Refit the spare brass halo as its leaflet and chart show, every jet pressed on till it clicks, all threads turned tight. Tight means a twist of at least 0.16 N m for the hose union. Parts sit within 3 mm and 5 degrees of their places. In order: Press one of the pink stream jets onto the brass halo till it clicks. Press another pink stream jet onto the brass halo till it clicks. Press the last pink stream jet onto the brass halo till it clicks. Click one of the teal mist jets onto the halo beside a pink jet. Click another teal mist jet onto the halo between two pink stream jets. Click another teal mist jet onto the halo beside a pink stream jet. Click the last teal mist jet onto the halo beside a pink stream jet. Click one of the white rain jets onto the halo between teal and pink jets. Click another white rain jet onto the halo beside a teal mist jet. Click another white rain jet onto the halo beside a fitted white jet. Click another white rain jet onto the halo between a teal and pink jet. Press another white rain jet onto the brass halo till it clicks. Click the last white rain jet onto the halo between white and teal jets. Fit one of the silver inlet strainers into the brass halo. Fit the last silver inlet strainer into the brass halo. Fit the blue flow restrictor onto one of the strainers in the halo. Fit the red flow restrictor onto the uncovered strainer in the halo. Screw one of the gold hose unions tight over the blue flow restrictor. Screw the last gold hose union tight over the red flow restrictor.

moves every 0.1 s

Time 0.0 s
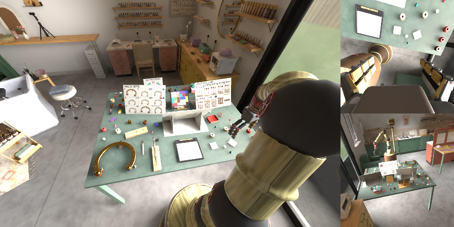C546 R601648350499600499592501540132e547533273

R499498498500500500460
R493499501500503500460
R483499505501508499460
R471500510501513499500
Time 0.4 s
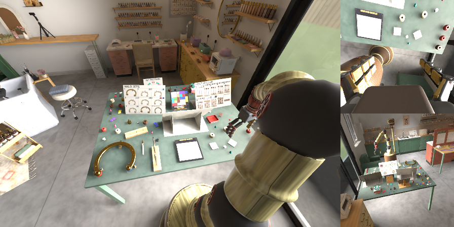C546 R596648352501600500594499533129e546533273

R462500513501516500500
R458500515500518501460
R458500515500519501460
R458501515500519501460
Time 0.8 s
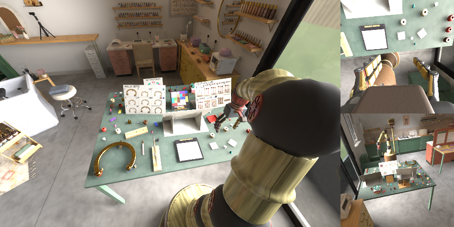C546 R581649358501600499599499510100e543533273

R458501515501519501460
R457500515501519501460
R457500515501520501460
R457500515501520501460
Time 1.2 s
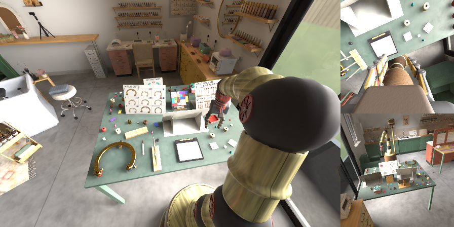C546 R562650366501600500598499478059e540533275

R457500516501519501463
R457500516501519502500
R458500516501520502500
R458500515500520501500
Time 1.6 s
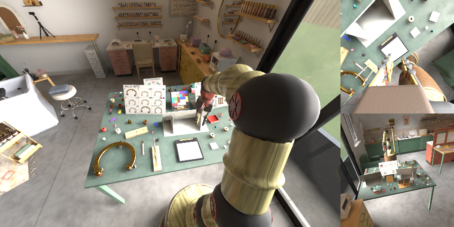C546 R544651373501600500587499451026e537534279

R458500516500519501500
R457501516501519501500
R458501516501519501500
R458500515501520501500
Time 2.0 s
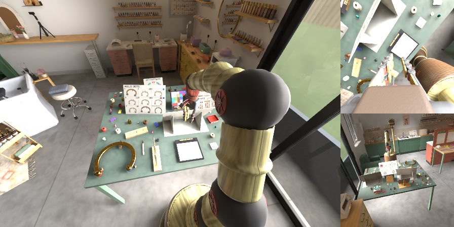C546 R526652380501600500571499429027e534535285

R458500515501520502500
R458500516501519502500
R458500516500519501500
R458500516500520501500
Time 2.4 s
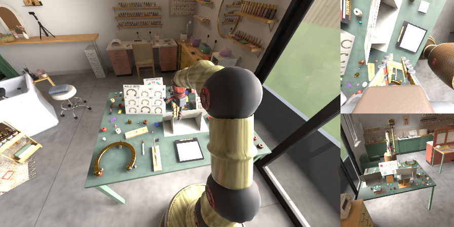C546 R508652387501600500548499412027e528538293

R458501516501520501500
R459501515501519501500
R459500515501519501500
R459500516501520501500
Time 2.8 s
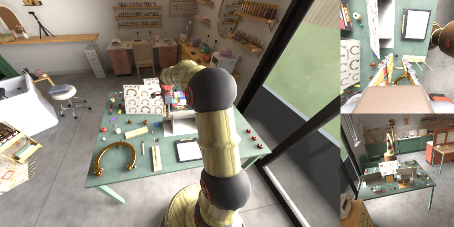C546 R493653393501600500524500403027e522542300

R459501516500520501500
R459502515500519501500
R459503516501519501500
R459507516501519501500
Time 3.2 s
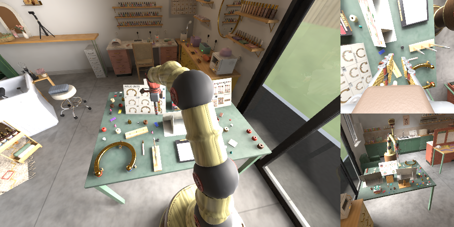C546 R473655401501600500492500400027e513547309

R460515516501519501500
R464527514500518501500
R470539512500515501500
R479548508501511501500
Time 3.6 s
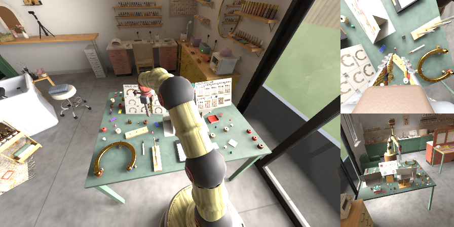C546 R459668407501600499469500405027e504557319

R488552504501507501500
R495554501
R500555500
R503556500
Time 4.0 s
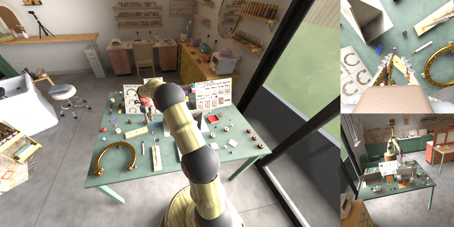C546 R456691408501600499465500406027e499567326

R503556500
R502552499
R502544499
R502532499
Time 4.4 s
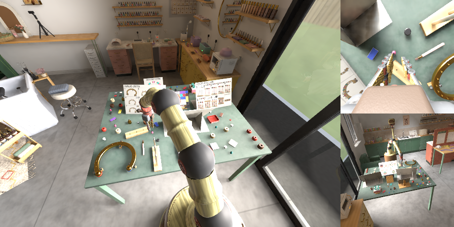C546 R456712408501600499465500406027e496578332

R503521499
R502512499
R502508499
R501504499
